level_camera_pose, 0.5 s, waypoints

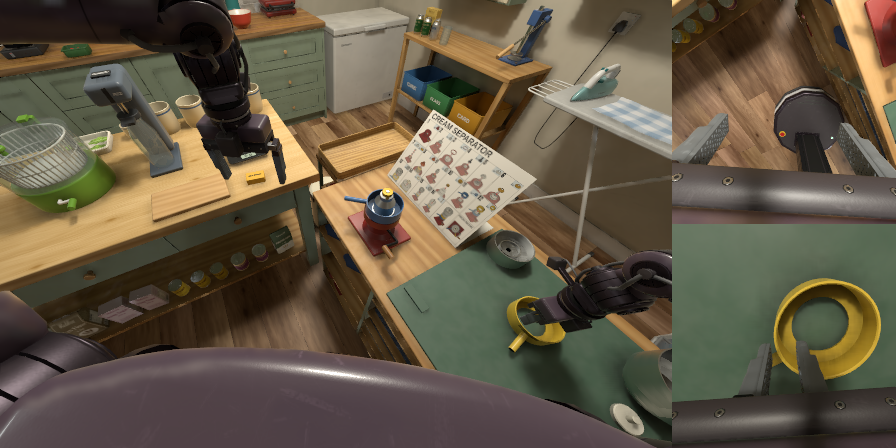R 498 602 138, 0 100 0, 99 0 14, 24. L -172 318 357, 0 100 0, 99 0 -12, 110. Base. Camera 692, 0 81 59, 100 0 0
R625651284500600500599500514024 L457580339500600500599500488110 B500500500

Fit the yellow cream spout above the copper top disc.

R622660285
